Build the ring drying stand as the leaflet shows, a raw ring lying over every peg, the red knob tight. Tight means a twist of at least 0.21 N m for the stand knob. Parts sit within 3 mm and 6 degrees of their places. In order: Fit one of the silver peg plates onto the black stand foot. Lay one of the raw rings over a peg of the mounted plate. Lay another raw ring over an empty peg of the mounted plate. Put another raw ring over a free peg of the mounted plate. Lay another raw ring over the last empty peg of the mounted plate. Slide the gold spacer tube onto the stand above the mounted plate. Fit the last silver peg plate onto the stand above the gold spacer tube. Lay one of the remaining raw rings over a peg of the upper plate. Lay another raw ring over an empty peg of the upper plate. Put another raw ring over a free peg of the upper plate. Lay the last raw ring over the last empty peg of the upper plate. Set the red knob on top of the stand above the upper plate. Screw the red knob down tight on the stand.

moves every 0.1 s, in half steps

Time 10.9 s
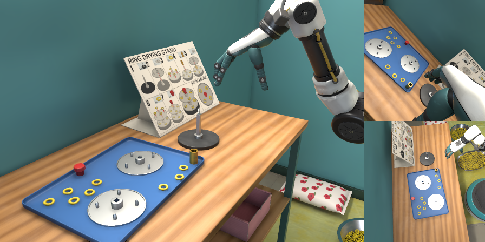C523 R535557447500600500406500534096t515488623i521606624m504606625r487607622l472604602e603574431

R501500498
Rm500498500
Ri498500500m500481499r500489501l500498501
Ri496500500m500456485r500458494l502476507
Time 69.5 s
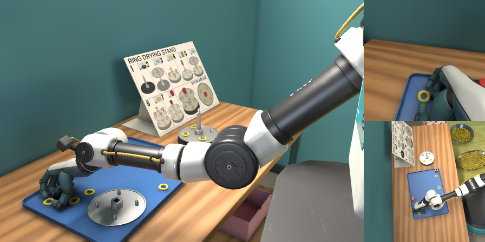C523 R416624415463583458424500565018t517524606i517570608m506544574r490540566l479539559e525573384

hold
Ri501495500
Ri500495500
Rt500498500i500497500
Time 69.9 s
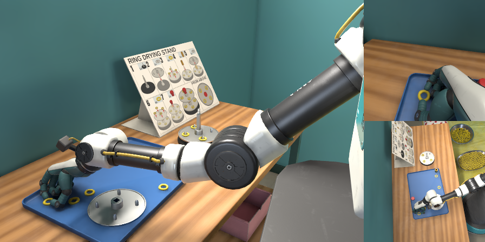C523 R416624415463583458424500565011t518528606i518565608m506544574r490540566l479539559e525573384

Rt499499500i500498499m500500499r500500499
Rt500501499i501497498m500500497r500500497l500500497
hold
R506492500t500504499i500496499m500500497r500500497
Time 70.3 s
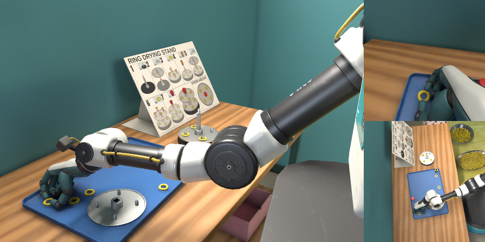C523 R416624415464583458424500565011t518528606i518564608m506544571r490540564l478540557e525573384

R504474499i500496499m500500497r500500497l501501498
R504444499m500500497l501501498
R502418501t500502499i500497499m500500497r500500497l500501498
R506398508r500501498
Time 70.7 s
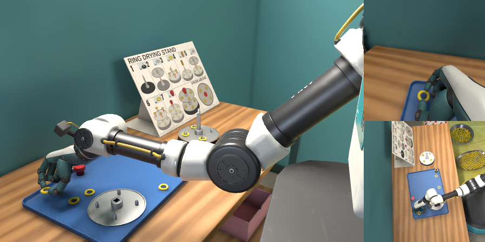C523 R417612414463583458424500565010t517529607i518564608m507544568r490540561l478541555e526574383

R509392522
R515406535493508502500
R519436547485518505500i501496498
R524464557480528508500
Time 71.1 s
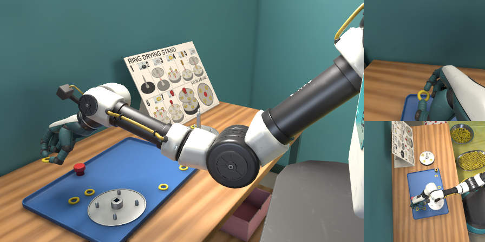C523 R419596421458580456429502571010t517529607i518564608m507544567r490541560l478541554e526573386

R528480570480532510500i501497499
R530484577477534511500
R533488580477534511500
R535488580478534509500t500501499i500497498m500500501
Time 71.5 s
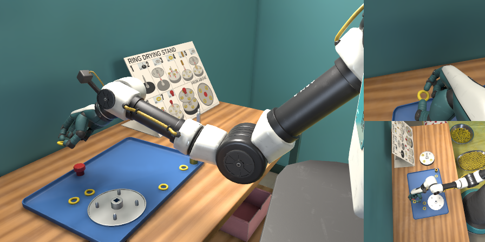C523 R424593436443570456447509584010t518529607i518564609m507544567r490541560l478541554e532576393

R536488579480532510500
R536488577480532510500
R539490580480534510500
R546488585479534512500
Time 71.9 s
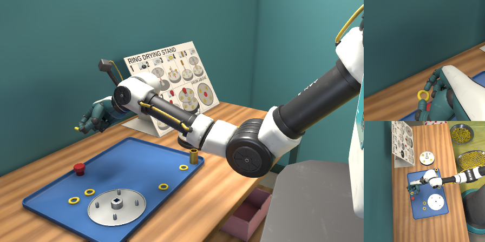C523 R430590451430560461465519592010t518529607i518564608m507544568r490541560l478541554e538577401

R555486594481534512500
R564486600482534515500
R569486599482534515500
R573488594482534515500
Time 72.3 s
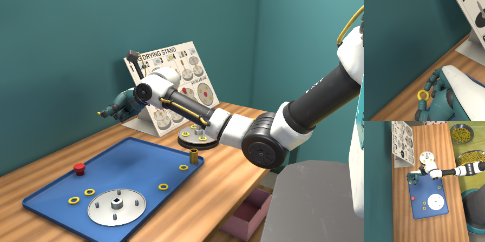C523 R442586469417548472484528595010t518529607i518564608m507544568r490541560l478541554e548578410

R572488590483534513500
R576492585485532512500
R580490584490528511500
R587492584492524510500
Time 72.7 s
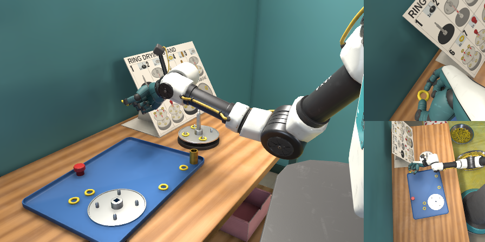C523 R456584486409540486501536593010t518529607i518564608m507544568r490541560l478541554e560577419

R590490581495522509500
R596492577495522507500
R599494574498522506500
R602498566501518503500
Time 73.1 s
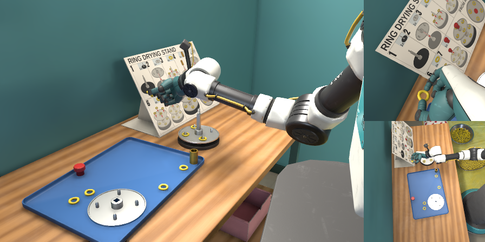C523 R474582501407536498513538592010t518529607i518564608m507544568r490541560l478541554e576573427

R607500564505514498500
R608504554509508493500
R607510545513504488500
R603520533516498480500
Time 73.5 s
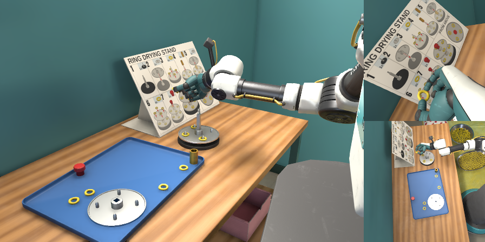C523 R494583511409541506520531593010t518529607i518564608m507544568r490541560l478541554e596564435

R594526521518492474500
R582532508519486471500
R573538497518482468500
R563542491516480467500
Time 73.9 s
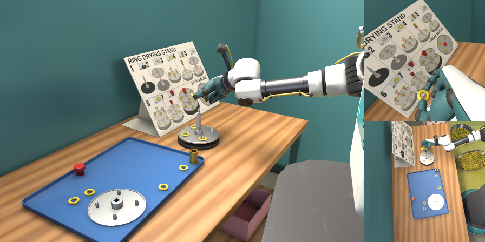C523 R510590512419558503515516597010t518529607i518564608m507544568r490541560l478541554e610550439

R552542487513478469500
R541542485513476471500
R538542482513476471500
R536540483513476469500
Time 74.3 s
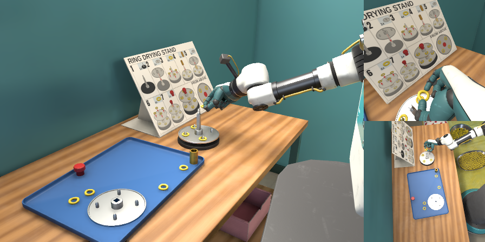C523 R517598508432573497502506600010t518529607i518564608m507544568r490541560l478541554e615541441

R529538485511478470500
R523542489509482476500
R524554487505488485500
R522558491
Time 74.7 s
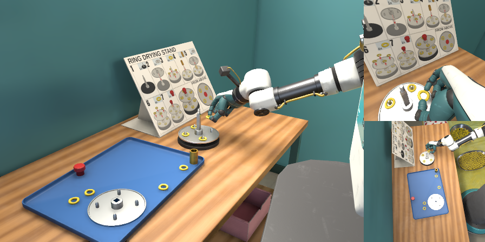C523 R522607506444582495492501600010t518529607i518564608m507544568r490541560l478541554e616544440

R517554493
R507538498
hold
hold
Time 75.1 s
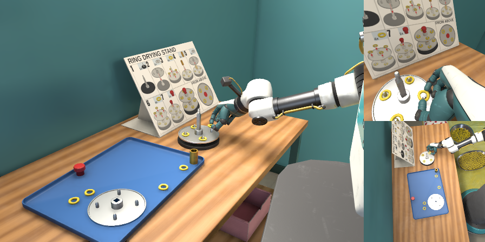C523 R523613505444582495492501600010t518529607i518564608m507544568r490541560l478541554e615553435

hold
R506512500501500498500
R506522500503500499500
R506526500
R502522501
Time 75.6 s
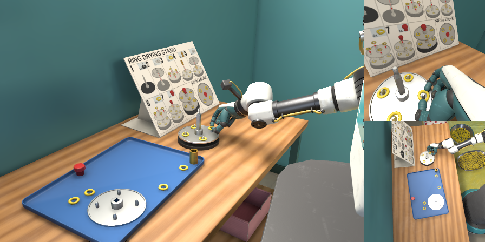C523 R524616505444583496492500600010t518529607i518564608m507544568r490541560l478541554e615556433

R504516501
hold
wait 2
Ri500498499
R501502503t501500500i500499500
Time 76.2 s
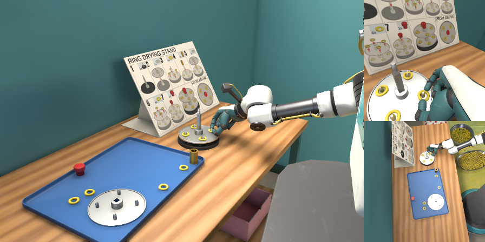C523 R524618505444583496492500600010t518529607i518564608m507544568r490541560l478541554e614558432

Rt500498500i500502500
R502502501t499495501i499505500
Rt499494501i499506500
Rt499497500m500500503r500500502l500499502
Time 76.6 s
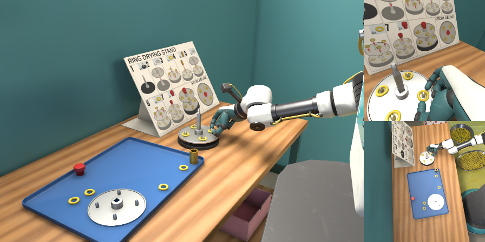C523 R524618505444583496492500600016t517525607i517568608m507544568r490541560l478541554e614558432

Rm500500504l501498503
Rm500500505l501499504
R502492501r500500502l501499503
R503472499r500500502
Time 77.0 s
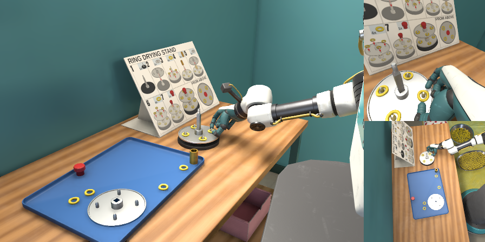C523 R524617505444583496492500600018t517524607i517570608m507543573r490541562l479539558e614558433

R499456491r500500502
R495450479r500500502l500500501
R490458469m500500501r500500502
R491472467
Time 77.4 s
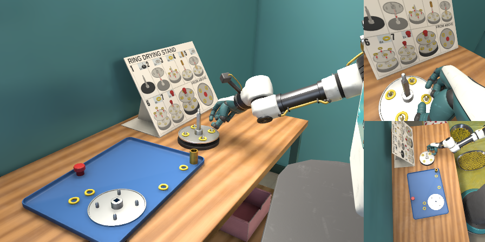C523 R522608502444583496492499600018t517524607i517570608m507544574r490541565l479539559e618545438

R495488473
hold
R503500497
hold
hold
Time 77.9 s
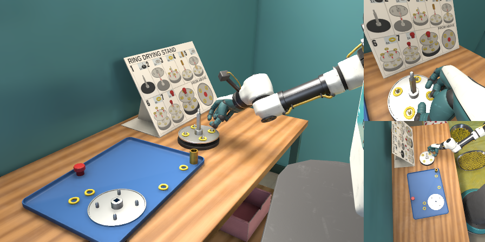C523 R521606498444583496492499600018t517524607i517570608m507544574r490541566l478539560e618541440

hold
hold
R506500500
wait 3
Rt500499501i500501502
Rt501494508i499508510
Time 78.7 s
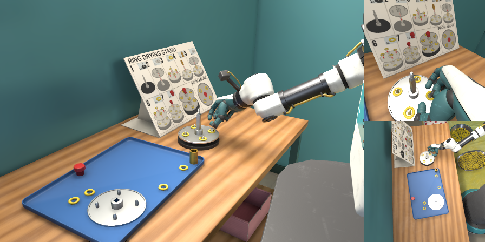C523 R521606498444583496492499600018t517524607i517570609m507544574r490541566l478539560e618540440

Rt501482516i498521516
Rt501472516i498528513
Rt499472509i500523506
Rt499480501
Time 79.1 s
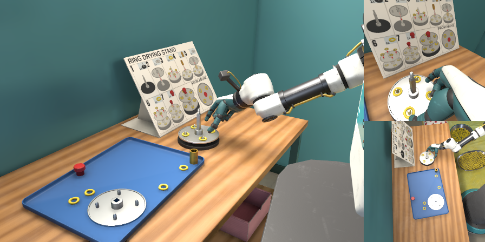C523 R521606498444583496492499600059t518497625i514599625m507544574r490541566l478539560e618540440

Rt498491498i501507499
Rt498496499
hold
hold
Rt500517502i500488502
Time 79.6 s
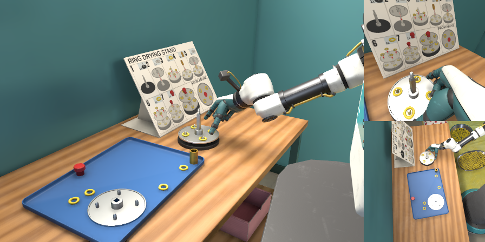C523 R521606498444583496492499600072t515487623i515606624m507544574r490541566l478539560e618540440

hold
Rt500515501i500488501
Rt500509500i500489500
Rt500509500i500489500
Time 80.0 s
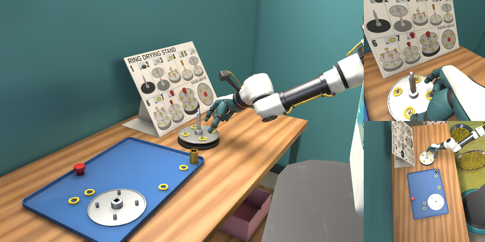C523 R521606498444583496492499600047t515505625i515591626m507544574r490541566l478539560e618540440

Rt500512500i500489500
Rt500510500i500489500
Rt500509500i500489500
Rt500500499i500497499m500500499
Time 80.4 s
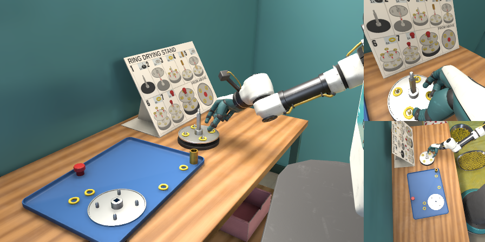C523 R521606498444583496492499600028t515517625i515577626m507544574r490541566l478539560e618540440

Rt500505499i500493499m500500497r500500498l500501498
Rt500499500i500498500m499500500r500500501l501500500
Rt500504500i500494500m500500499r500500499l501500499
Rt500501500i500501500m500500502r500500501l500500501
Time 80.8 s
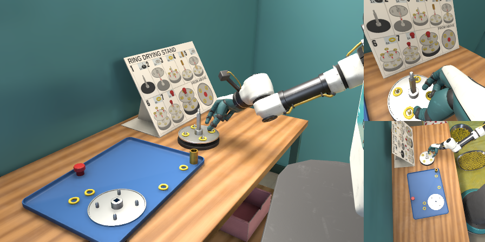C523 R521606498444583496492499600022t515520625i516571625m506543573r490541565l479539559e618540440

hold
R503498492499502502500l500500501
R499496478499504504500
R492492457499506510500
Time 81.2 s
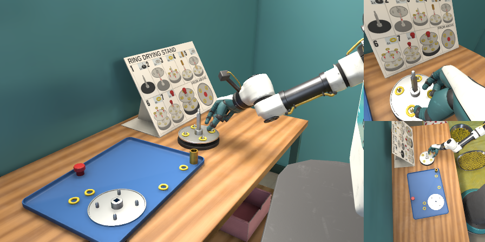C523 R520606495443582497493500600023t516521624i515573625m506544574r490541566l479539560e618538441

R487492436498510516500
R483494417500512519500
R481494404499512521500
R480494401499512521500
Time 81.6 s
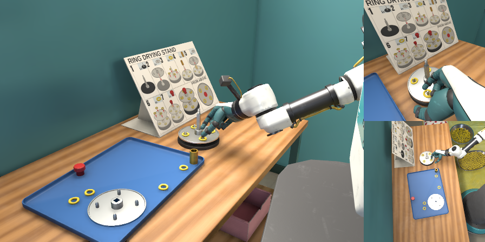C523 R515604479433574501501500600023t516521624i515573625m506544574r490541566l479539560e622545436

R482494408499512521500
R482498421500510519500
R482504436501508515500
R485512454500506513500
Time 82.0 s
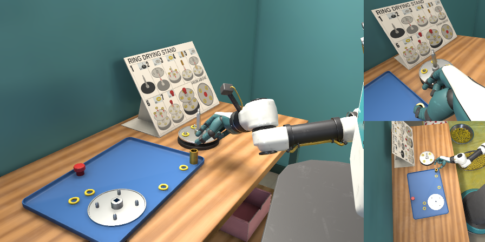C523 R510603465425566506508500600023t516521624i515573625m506544574r490541566l479539560e623566418

R487518470499504508500
R493518485
hold
hold
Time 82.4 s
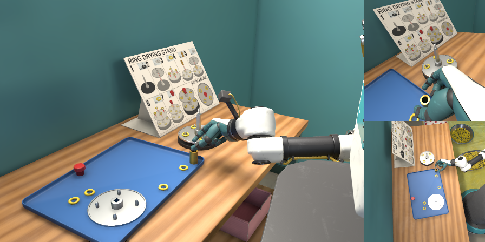C523 R508606462424565507510500600023t516521624i515573625m506544574r490541566l479539560e620575409

hold
hold
hold
R504516508
R502528511
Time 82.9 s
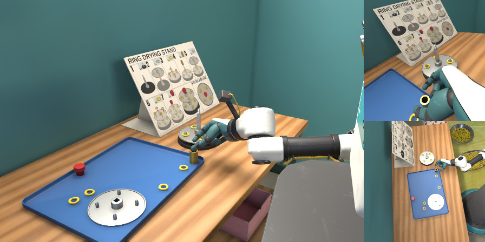C523 R508606462424565507509500600023t516521624i515573625m506544574r490541566l479539560e620576409

R502540511
R504540506
R505536504
R504528501
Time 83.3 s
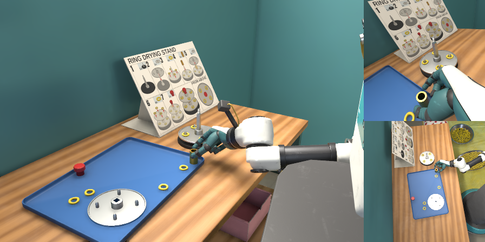C523 R508613463424565507509500600023t516521624i515573625m506544574r490541566l479539560e618579405

hold
R504508501
hold
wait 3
R503504503
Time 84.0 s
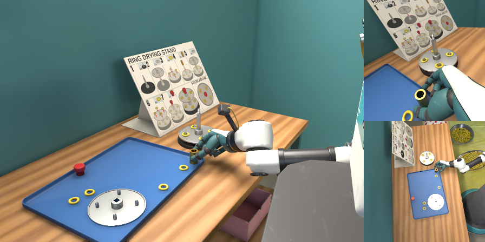C523 R508615463424565507509500600023t516521624i515573625m506544574r490541566l479539560e617580404

hold
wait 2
Rt499505500i499496500
hold
hold
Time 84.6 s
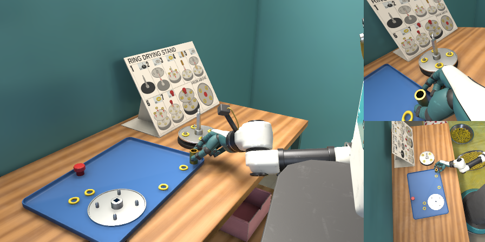C523 R508615464424565507509500600018t515524624i515571625m506544574r490541566l479539560e617580404

Rt500504500i500496500
Rt500504500i500496500
Ri500496500
Rt500499500i500496500
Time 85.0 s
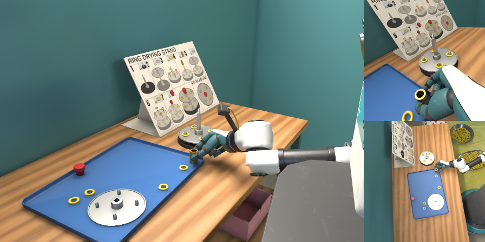C523 R508615464424565507509500600012t515528624i515567625m506543574r490541566l479539560e617580404

Ri500496500
Ri500496500
Rt500502500i500499500
Rt501510498i501492498m500500498r500500499l500500499
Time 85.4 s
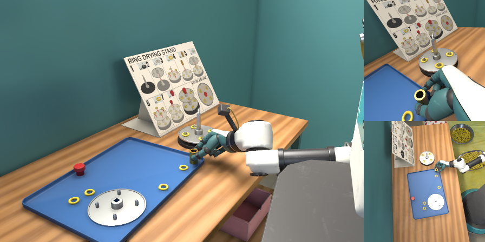C523 R508615464424565507509500600013t515526624i515564626m506543574r490541566l479539560e617580404

Rt502518495i503485495m500500497r500500497l501500497
R502498501t502521493i503480492
R503482503502502501500m500500497r500500497
R505462510501504503500t502520494i503480493m500500497r500500497l501500497
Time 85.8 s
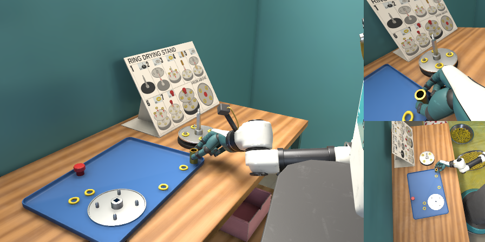C523 R508614464424565507510500600009t515529624i515563625m507544571r490540563l479539557e617580404

R507444528499508502500m500500497
R508436548500514500500m500500497r500500497
R510432567500518500500m500500497r500500497l500500498
R512434579500520500500
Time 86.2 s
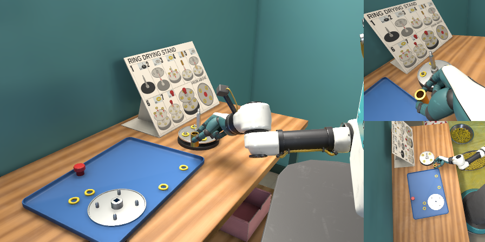C523 R509603472424564514518500598009t515530624i515563625m507544568r490540560l479539554e619571416

R514436586500522500500m500500497r500501497l500501498
R513438588502522501500
R515442584502522501500m500500497l500501499
R515448578500520500500
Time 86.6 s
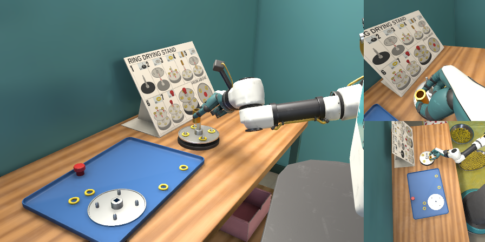C523 R511591488427564524531500595009t515530624i515563625m507544565r490541557l479540552e617558431

R514456567500520500500m500501498r499501499l500501499
R512468555500518500500
R511488540500514500500
R509504529
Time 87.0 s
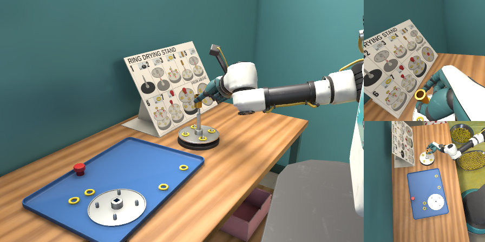C523 R513584499430564532542500591009t515530624i515563625m507545563r490542556l478541551e613553436

R508510518
hold
hold
hold
hold
